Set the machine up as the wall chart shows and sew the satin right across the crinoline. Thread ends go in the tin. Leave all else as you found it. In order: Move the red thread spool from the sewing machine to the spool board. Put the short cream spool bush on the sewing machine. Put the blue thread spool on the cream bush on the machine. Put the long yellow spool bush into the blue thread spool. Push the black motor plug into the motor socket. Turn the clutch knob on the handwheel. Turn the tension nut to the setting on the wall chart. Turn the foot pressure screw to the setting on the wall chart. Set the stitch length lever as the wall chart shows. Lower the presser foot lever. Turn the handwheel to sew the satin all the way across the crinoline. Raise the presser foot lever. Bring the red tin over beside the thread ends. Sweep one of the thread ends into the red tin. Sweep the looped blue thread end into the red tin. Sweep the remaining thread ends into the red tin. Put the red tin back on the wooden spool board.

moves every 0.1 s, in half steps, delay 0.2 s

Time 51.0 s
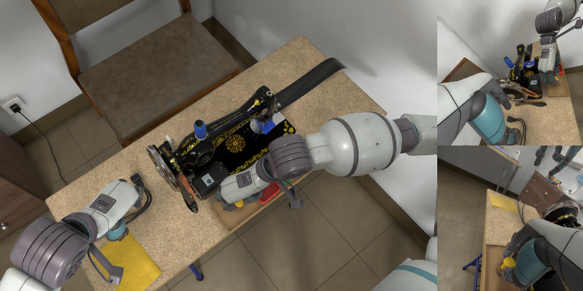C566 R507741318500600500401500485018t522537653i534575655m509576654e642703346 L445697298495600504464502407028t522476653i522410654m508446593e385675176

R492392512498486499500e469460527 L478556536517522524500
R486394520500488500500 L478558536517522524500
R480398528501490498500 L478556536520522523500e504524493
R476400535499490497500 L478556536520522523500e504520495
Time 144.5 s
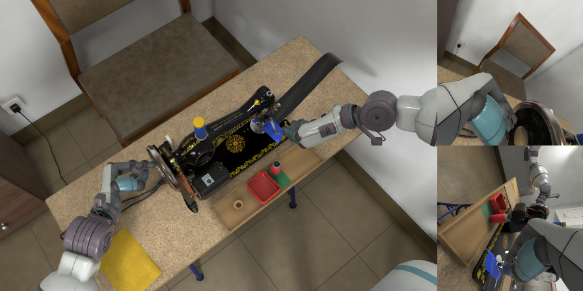C566 R546736371458571557418498443000t521546653i525570655m509555592e686658316 L446727339576538553564470429000t529447600i528451649m508446593e400725179

L557426452e491480482
L531402486e482470518
L498402532e479470552
L471428568i500501500e484480574
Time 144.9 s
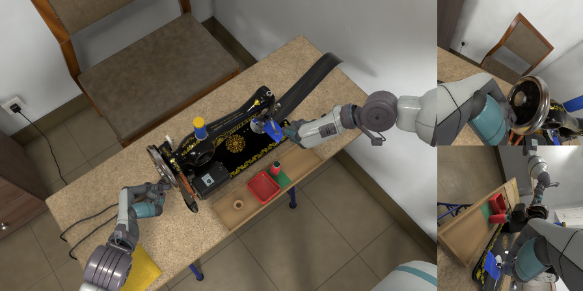C566 R546736370458570557418498443000t521546653i525570655m509555592e686658316 L459726322575538554565471430000t530446600i527447651m508446593e400724167

L457476588e493498577
L458518586i499500500e505512567
L477524556i499498501e507514541
L501510525i499496502
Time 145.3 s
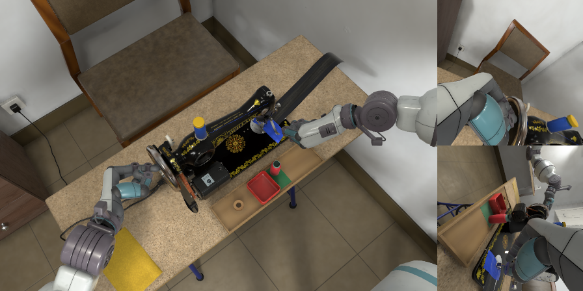C566 R546736371458570557418498443000t521546653i525570655m509555592e686658316 L451712333576538553564471429000t530446600i528451649m508446593e397719179

L511498510
hold
R502504505 Li499496502
R502512523
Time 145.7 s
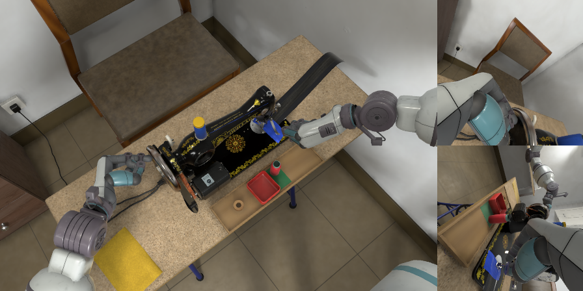C566 R546736371458571557418498443000t521546653i525570655m509555592e686658316 L447715339576538553564471429000t530446600i528452648m508446593e397720183

R504524546 Li499495502
R504538569
R501548580
R493552568
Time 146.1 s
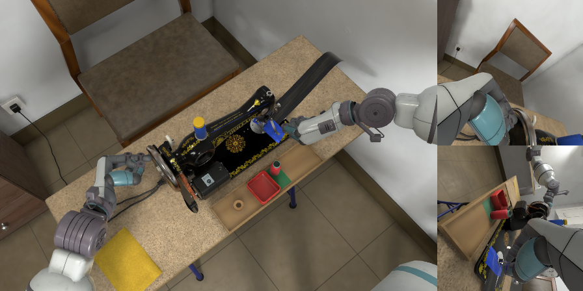C566 R546738375458570557418498443000t521546653i525570655m509555592e685661318 L447715339576538553564471429000t530446600i528452648m508446593e397720183

R487550545
R491536522
R498522508
R502512501 Li499496502
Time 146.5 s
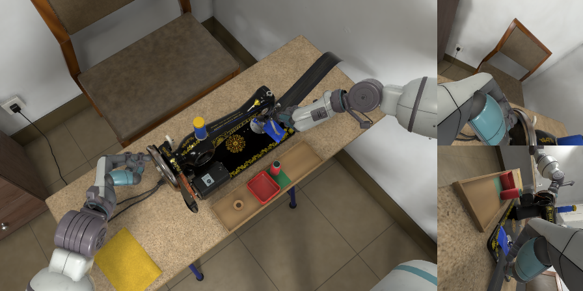C566 R545749390457571557418497442000t521546653i525570655m509555592e680675324 L447715339576538553564471429000t530446600i528452648m508446593e397720183

R503508499
Li499497502
hold
R502506501498500499500i500500499 Li499498502
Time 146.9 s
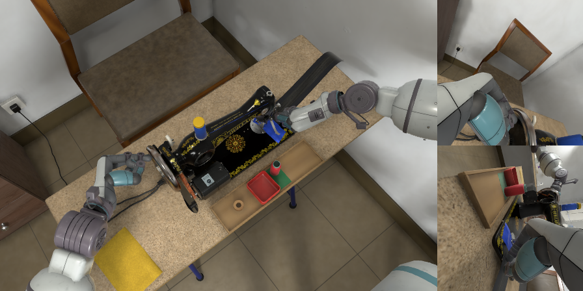C566 R544751390458570557418498443000t521546653i524570655m509555592e679677324 L447715339576538553564471429000t530446600i528451648m508446593e397720183

hold
Li499497501
Li499497501
L513500509i499497501
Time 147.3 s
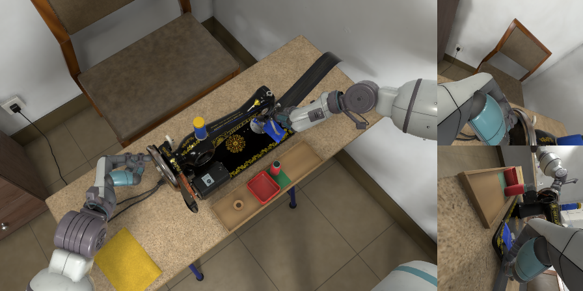C566 R544751390458570557418497443000t521546653i524570655m509555592e679677325 L447715339576538553564471429000t529446600i528451649m508446593e397720183

L513508509i499496502
L510548512
R503504499 L512592508
Ri500500501 L535600479e521538466
